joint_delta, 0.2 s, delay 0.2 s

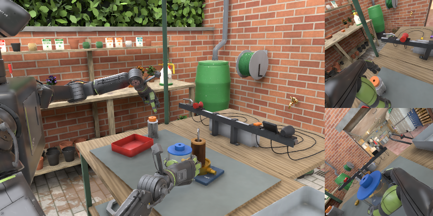R joints 24 28 -40 103 31 -21 89, 536 2 136, 20 96 -18, 98 -21 0, 75, tips 15 1 124, 21 91 125, 3 92 125, -13 93 122, -28 91 109. L joints 67 62 -55 87 41 -84 93, 587 478 197, 32 -12 -94, -37 -93 0, 82, tips 15 2 125, 24 -95 125, 7 -95 126, -10 -41 62, -22 -39 57. Torso joints 455. Base. Camera 255 -746 540, 28 92 -26, 96 -29 -3

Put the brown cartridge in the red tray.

R500499501501499498500485t500533497i501483500m500491499r500495500l501497501 L547435478557510448505501t500500500i500500500m500499500r500500503l500500501 B500500500
